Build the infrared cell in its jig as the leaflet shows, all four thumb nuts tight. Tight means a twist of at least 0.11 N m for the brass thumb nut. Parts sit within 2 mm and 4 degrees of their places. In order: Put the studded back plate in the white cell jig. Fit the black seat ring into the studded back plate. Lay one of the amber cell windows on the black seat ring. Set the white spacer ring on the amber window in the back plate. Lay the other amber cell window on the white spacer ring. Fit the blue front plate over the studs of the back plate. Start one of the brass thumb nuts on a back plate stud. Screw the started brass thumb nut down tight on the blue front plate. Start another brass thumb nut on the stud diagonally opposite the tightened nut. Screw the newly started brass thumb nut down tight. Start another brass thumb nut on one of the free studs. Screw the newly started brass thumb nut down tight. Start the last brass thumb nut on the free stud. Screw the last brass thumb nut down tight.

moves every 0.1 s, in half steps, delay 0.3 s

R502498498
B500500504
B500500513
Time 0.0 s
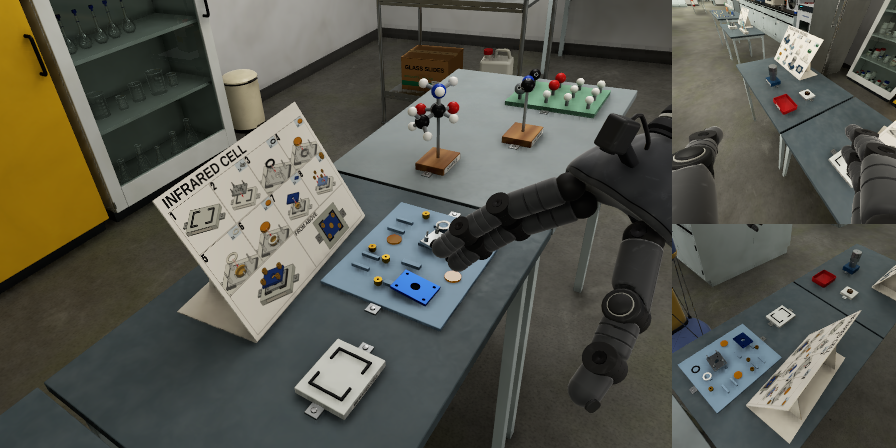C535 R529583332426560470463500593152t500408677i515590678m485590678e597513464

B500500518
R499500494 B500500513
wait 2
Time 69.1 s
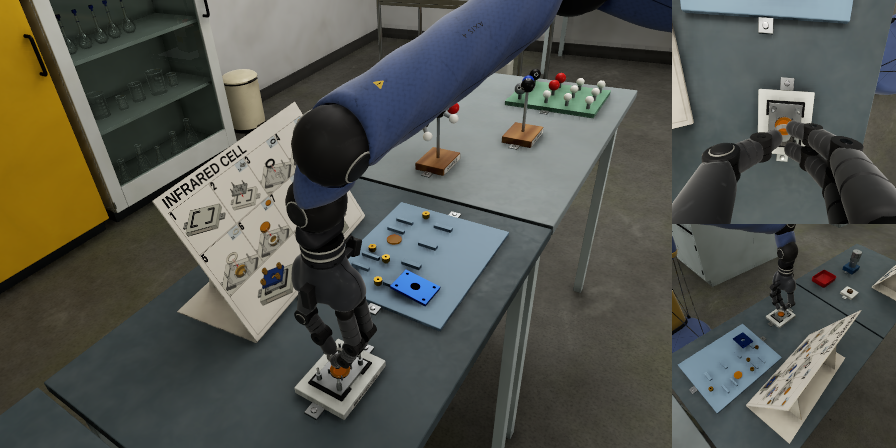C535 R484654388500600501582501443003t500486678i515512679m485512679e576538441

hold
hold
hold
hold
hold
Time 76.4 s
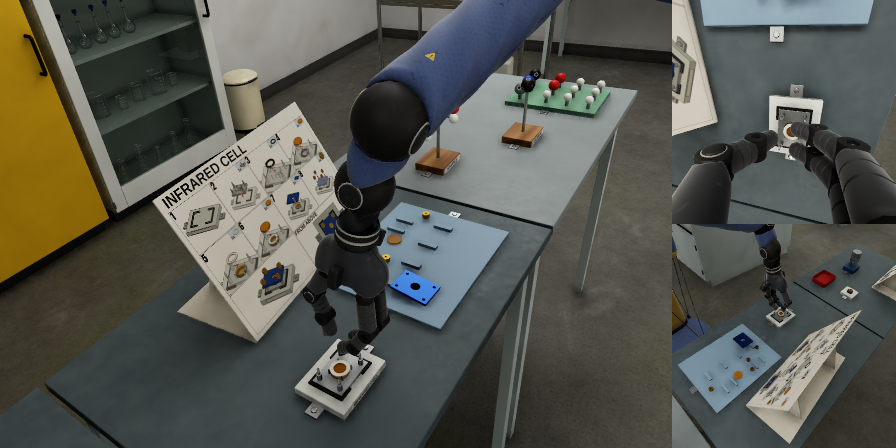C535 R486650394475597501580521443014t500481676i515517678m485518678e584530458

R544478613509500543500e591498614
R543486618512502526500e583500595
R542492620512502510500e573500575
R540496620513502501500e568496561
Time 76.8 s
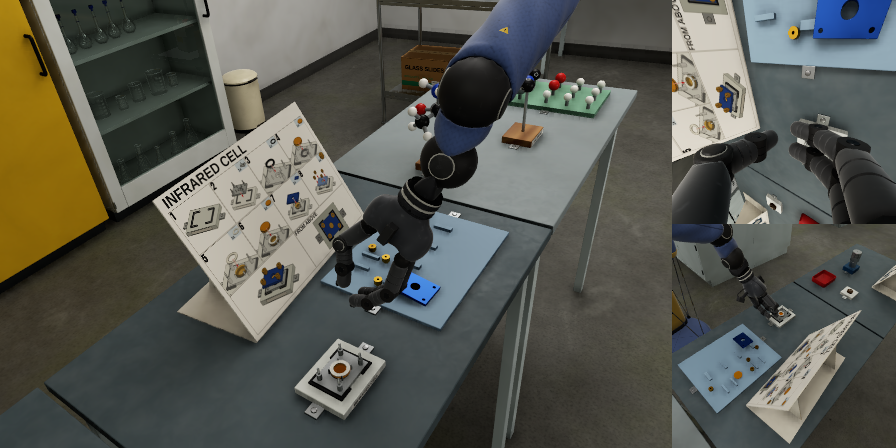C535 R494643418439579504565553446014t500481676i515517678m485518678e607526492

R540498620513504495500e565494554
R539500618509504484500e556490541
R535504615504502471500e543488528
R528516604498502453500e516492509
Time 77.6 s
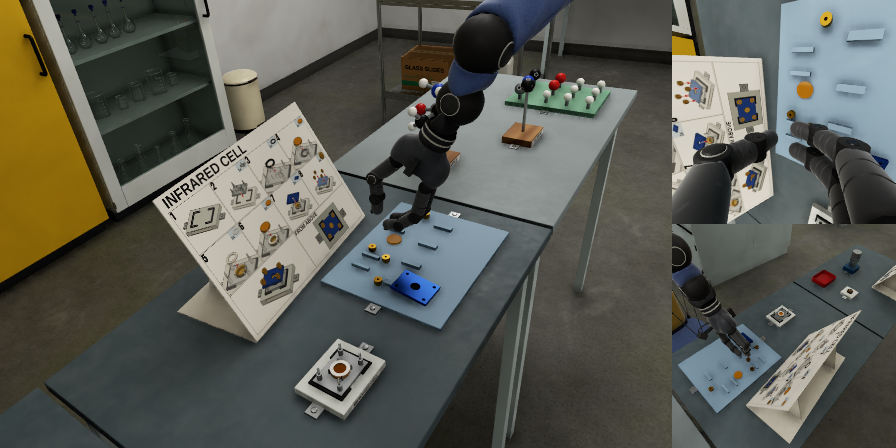C535 R510646466457589513575543449014t500481676i515517678m485518678e629522510

R498534502488500464500
R499522496494502479500
R502510498
hold
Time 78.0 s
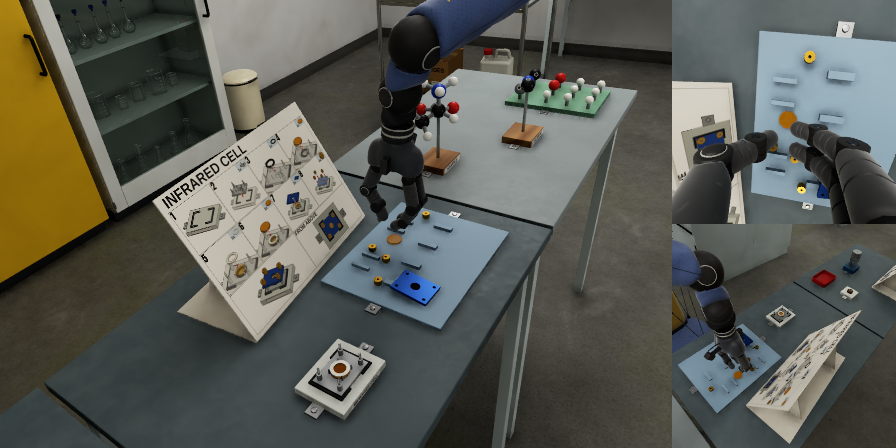C535 R512656474496600501585503447014t500481676i515517678m485518678e614527500

hold
R499498496
hold
hold
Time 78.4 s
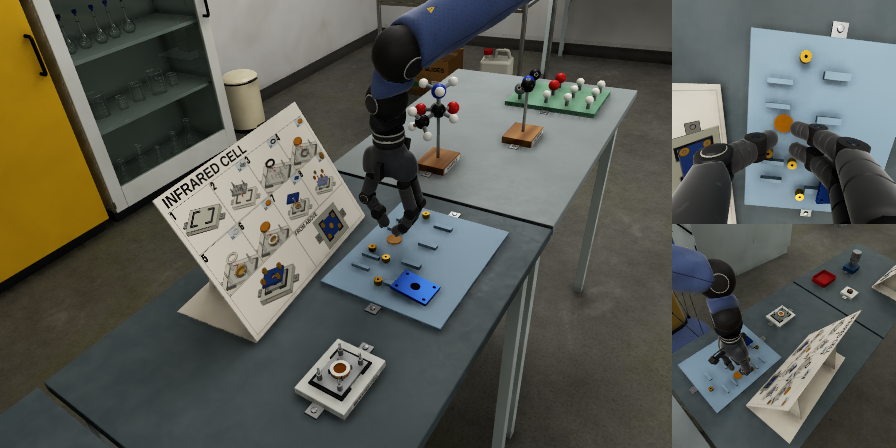C535 R512658474500600500584500446014t500481676i515517678m485518678e612529498

hold
hold
R504500499
R504506501
R505516505
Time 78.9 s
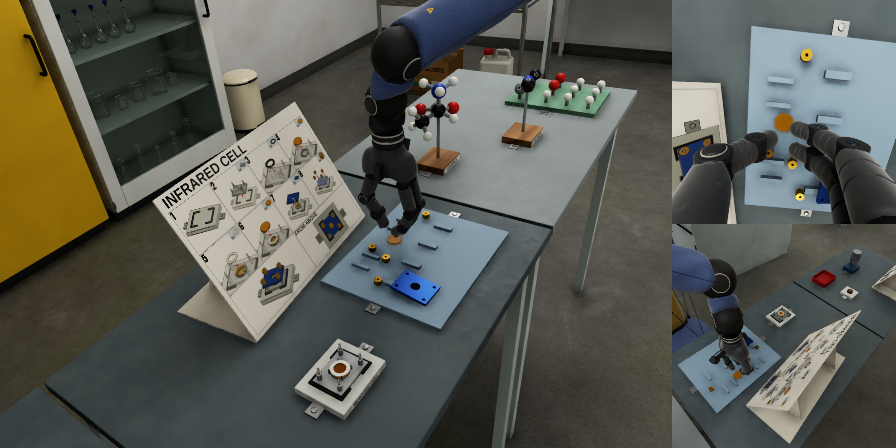C535 R512658474500600500584500446014t500481676i515517678m485518678e611529498

R506524507
R505526505
R502524500
R502516498
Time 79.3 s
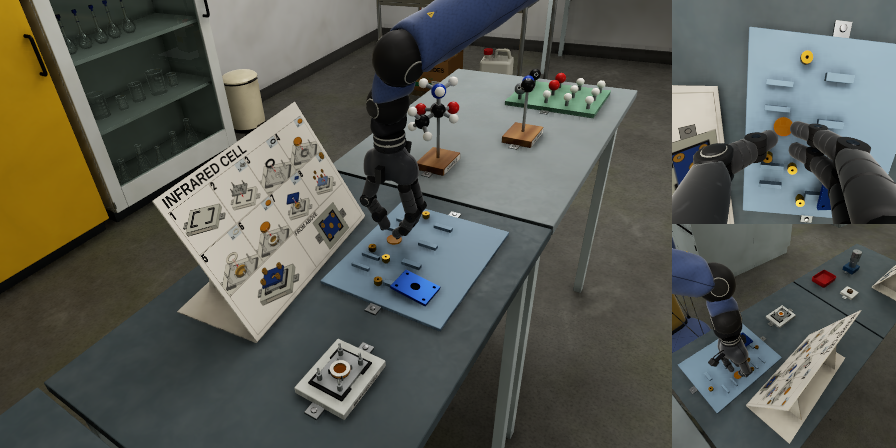C535 R512661475500600500584500446014t500481676i515517678m485518678e612530499

R502508498
R502502498
hold
hold
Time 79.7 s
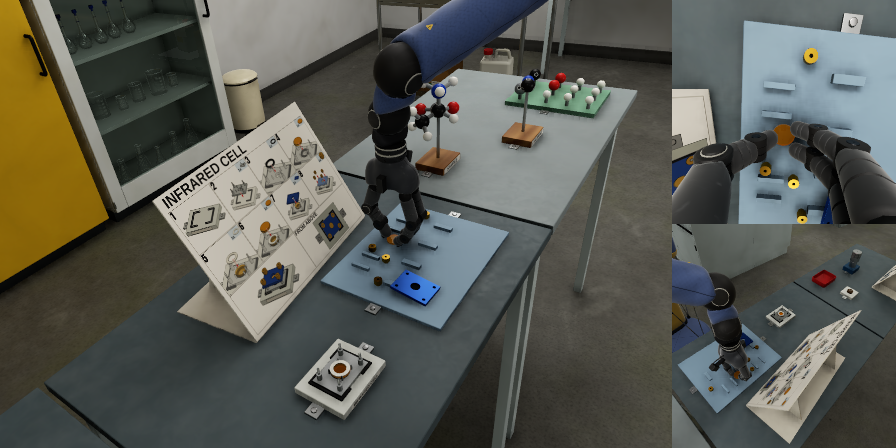C535 R513666476500600500584500446014t500481676i515517678m485518678e611533500

hold
hold
R501498496t500500501
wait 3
Rt500505500i500496500m500496500
Rt500506500i500495500m500495500
Rt500506500m500495500
Rt500507499i500500499m500500499
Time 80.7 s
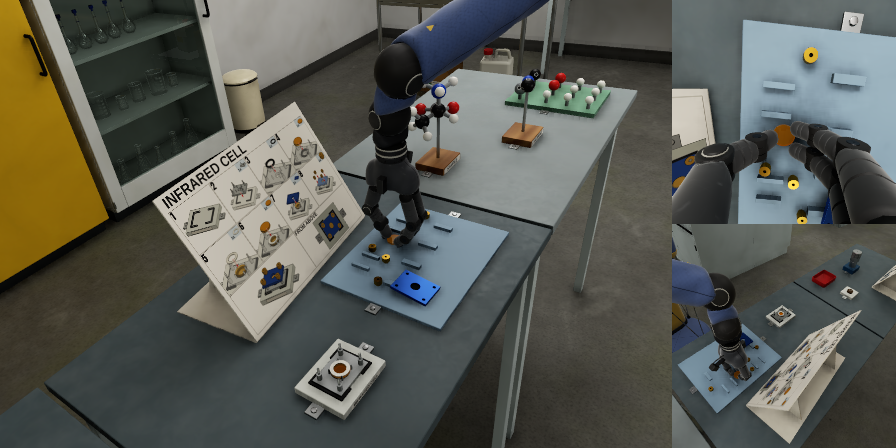C535 R513666476500600500584500446014t500481677i515517678m485517678e611534500

Rt500506499
R500502498t500502499i500497499m500497499
Rt500504498i500494499m500493499
Rt500504498i500492498m500492498
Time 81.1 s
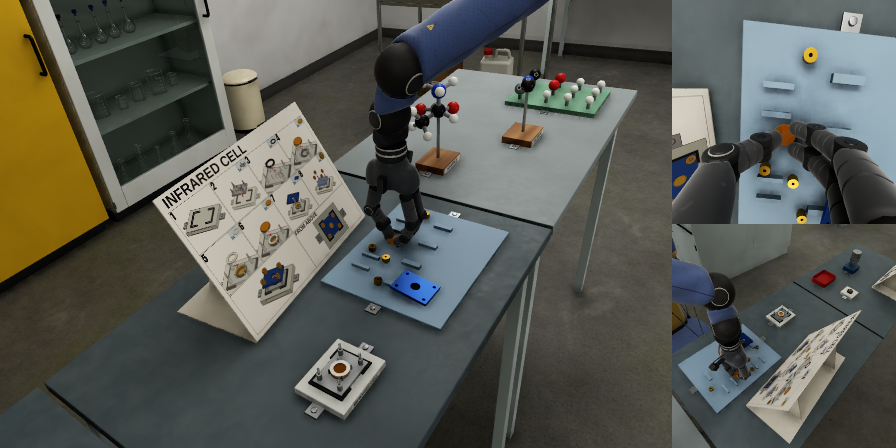C535 R513665476500600500584500446007t500487677i515516679m485516679e611534500

Ri500493498
R502498498
R502494498
R502482498
R502468498
R501462496
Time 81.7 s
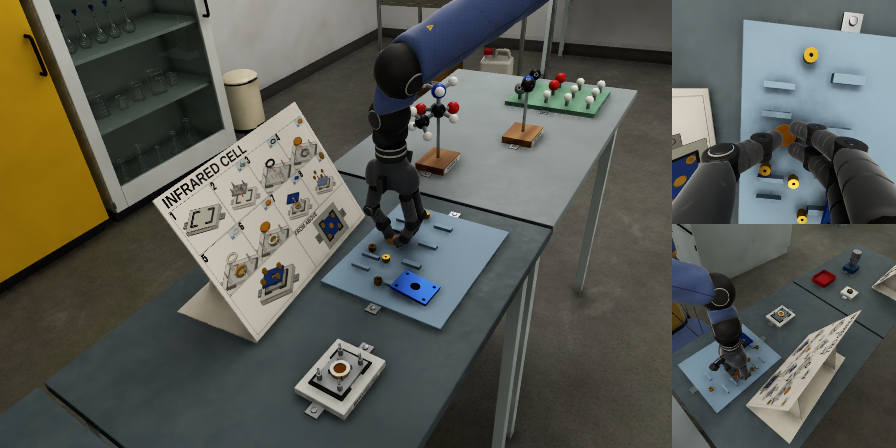C535 R513665476500600500584500446006t500487677i515516679m485516679e611534500

R499464496
R500474498
R502486498
R502494498
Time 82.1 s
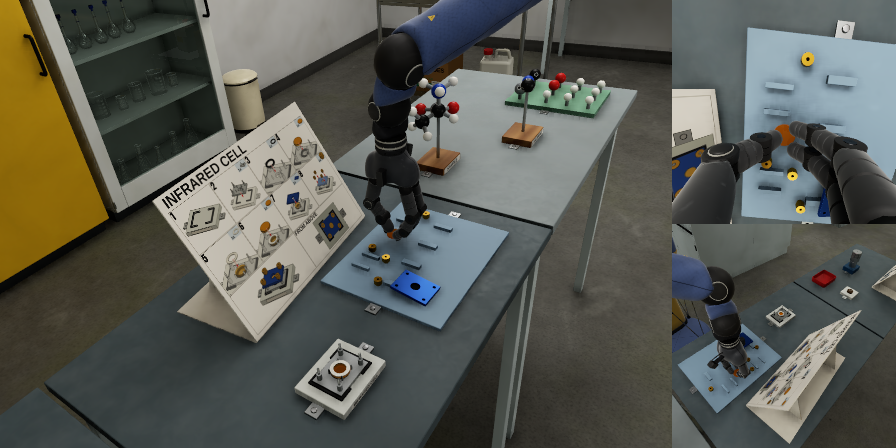C535 R513660476500600500584500446006t500486677i515516679m485515679e613530500

hold
hold
R501492494503500505500e502496502
R499486488505500513500e517488511
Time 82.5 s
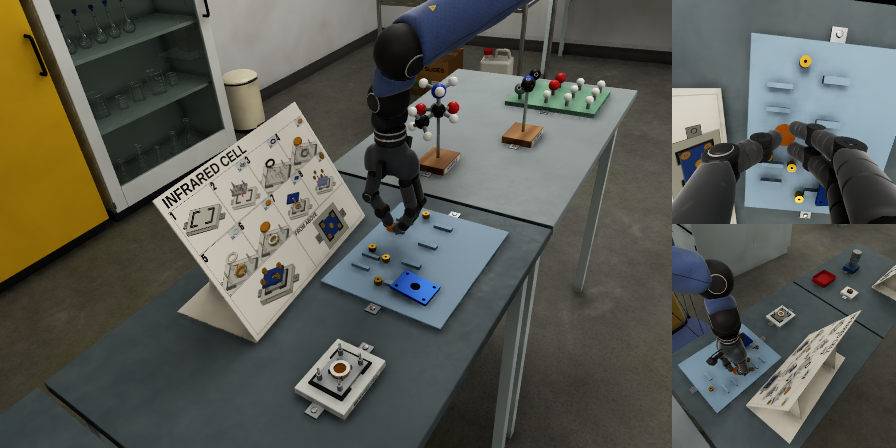C535 R513657476500600500584500446006t500486677i515515679m485515679e613529499

R498474470511500530500
R492462451516500546500
R483456422514500556500
R474456397510500559500
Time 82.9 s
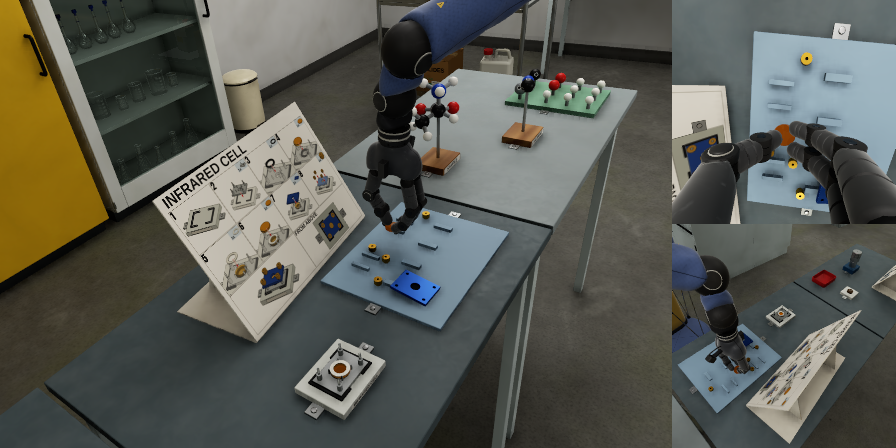C535 R512655473489599504584512447006t500486677i515515679m485515679e618526502

R469460382506500558500e503504504
R465466372503498553500e479510488
R462478369495498536500e460520476
R460488369490496519500e445524461
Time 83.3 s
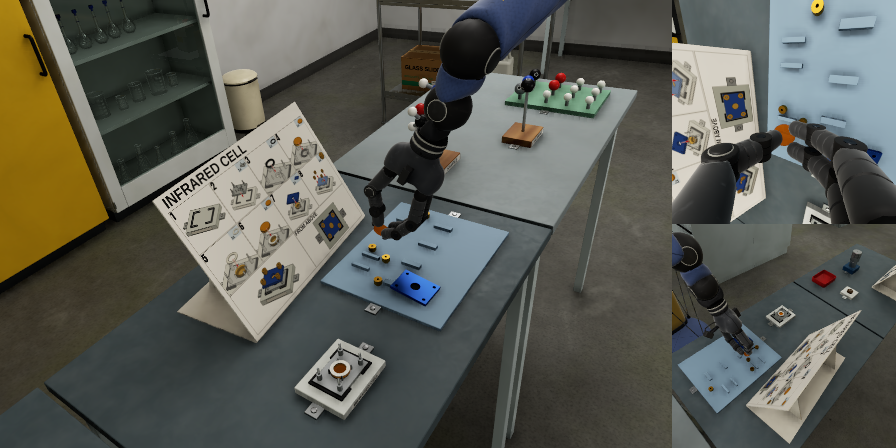C535 R507647457454588512573545449006t500486677i515515679m485515679e624524507

R458494370488496509500e439522452
R459498372488496502500e437522446
R459500374488496492500e433516432
R458502376488496480500e427512417
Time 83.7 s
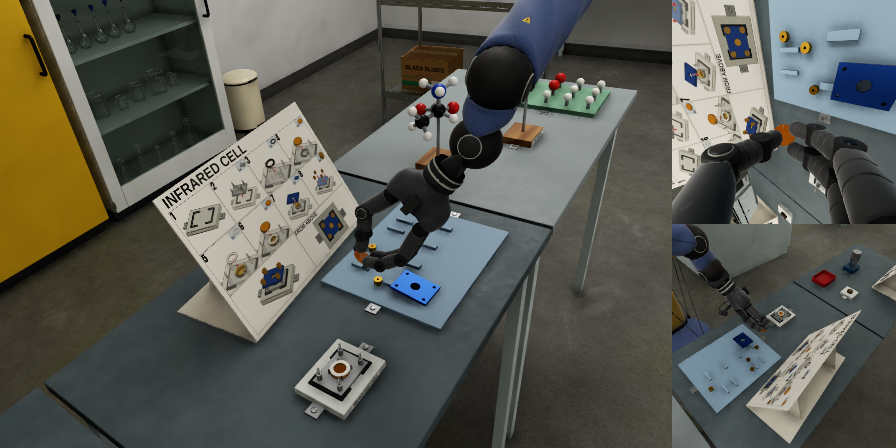C535 R498643430436576508562558448006t500486677i515515679m485515679e615525500

R458508388490498461500e421510398
R463518404495500448500e414528385
R473524428498500443500e418538380
R480528453500500443500
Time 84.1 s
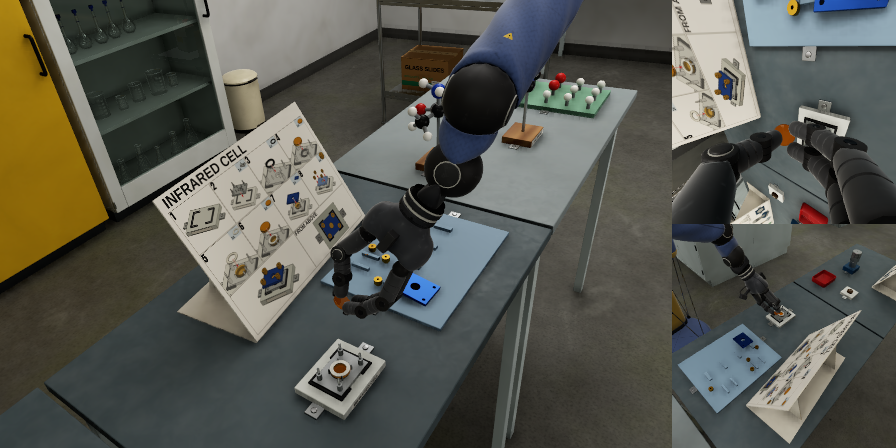C535 R489644403444583500569547444006t500486677i515515679m485515679e600527484

R488526474502502451500
R495526485503502458500
R499520494504500472500
R500512498
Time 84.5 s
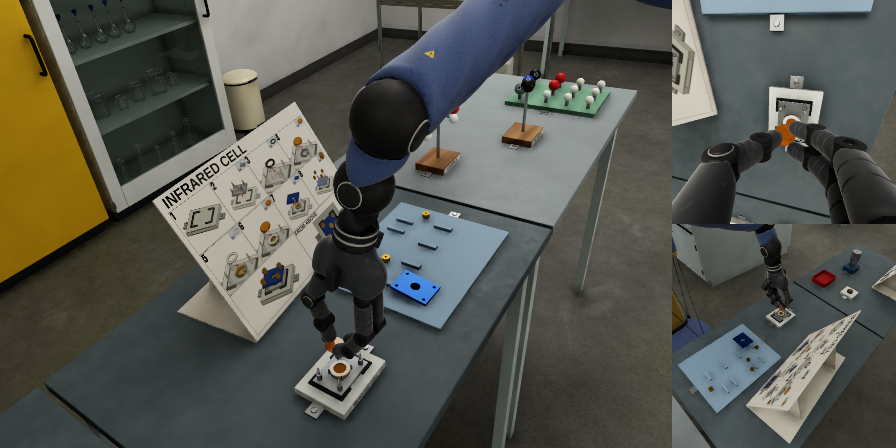C535 R484650390483598499581514444006t500486677i515515679m485515679e584533459

R500502502502500498500
hold
R502498500
hold
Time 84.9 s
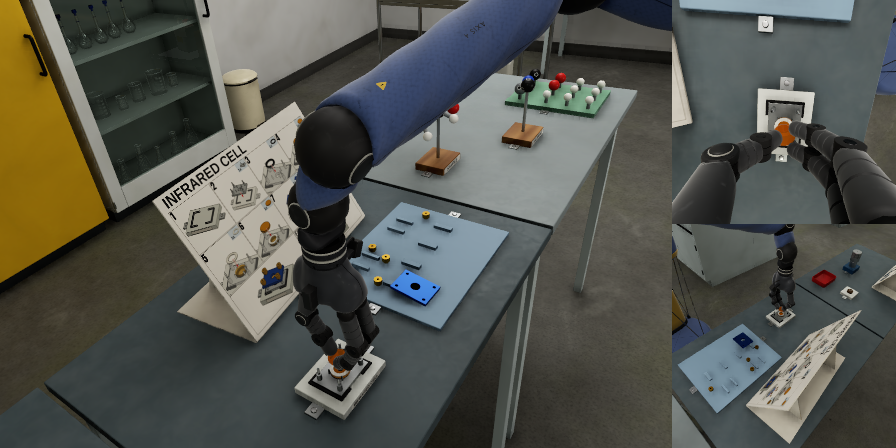C535 R484654388499600501583501444006t500486677i515515679m485515679e576537442

hold
hold
hold
hold
hold
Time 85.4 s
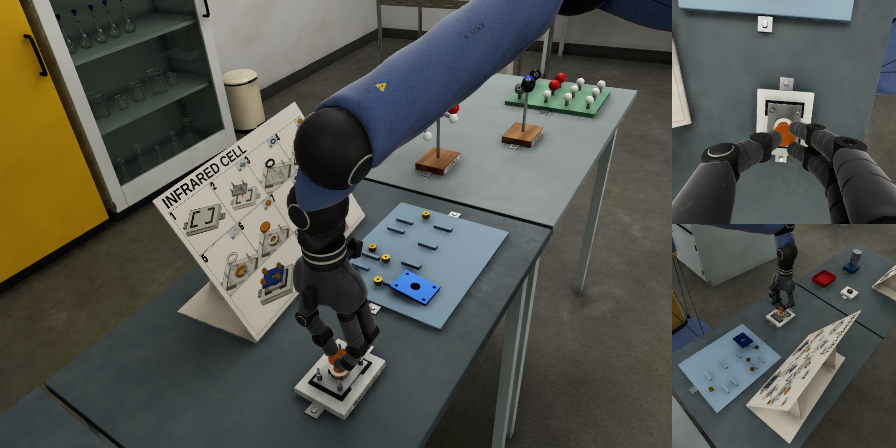C535 R484655388499600501583501444006t500486677i515515679m485515679e576538441

hold
R502500500
R502502500
R500510500500502500500
R500516500
R502520500
R502518498
R502512498
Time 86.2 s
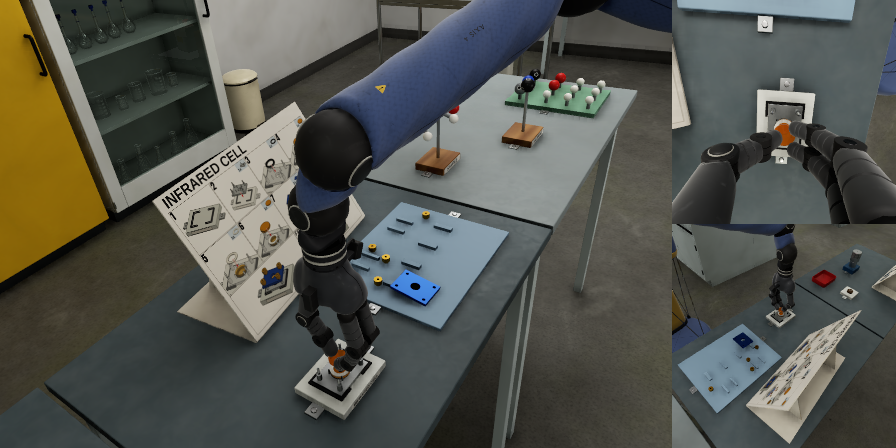C535 R484656389499600501582501443006t500486677i515515679m485515679e576538442

R502506498
hold
hold
hold
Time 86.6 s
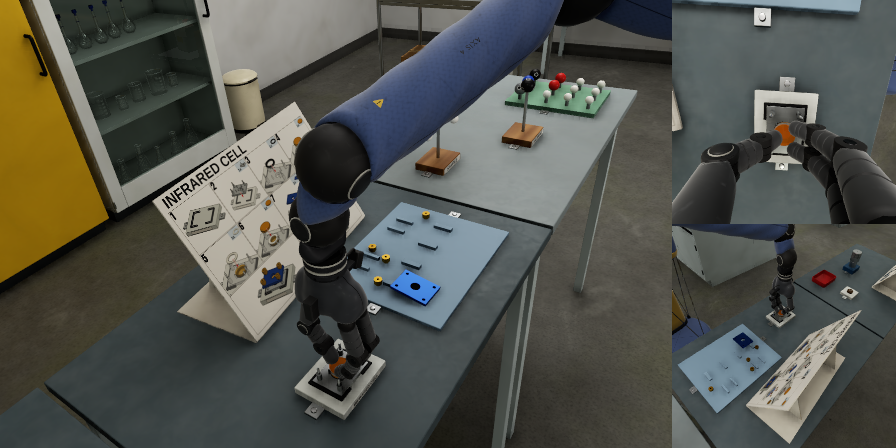C535 R484660389499600501582501443006t500486677i515515679m485515679e575541442

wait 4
Rt500505497i500495498m500495498
Rt500501499i500498499m500498499
Rt500497499i500501499m500501499
Rt500495500i500503500m500503500
Rt500495500i500503500
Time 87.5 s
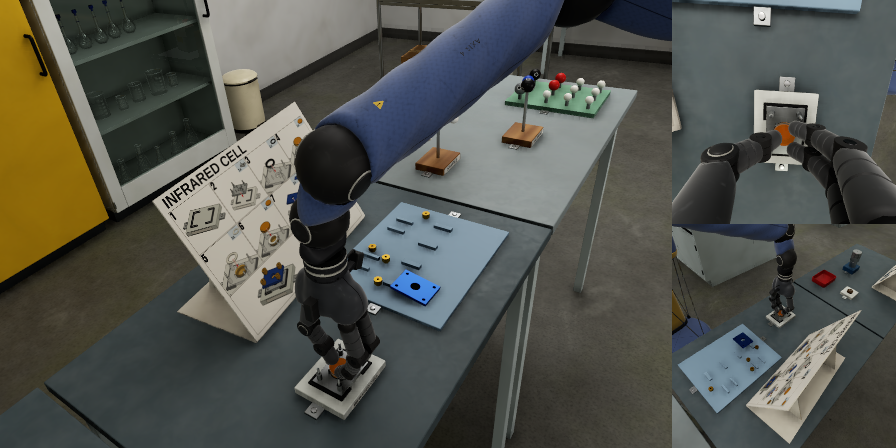C535 R484660389499600501582501443006t500486677i515515678m485515678e575541442

Rt500497500i500503500
R502494500t500499500
R502490500i500501500
R502480498i500499500
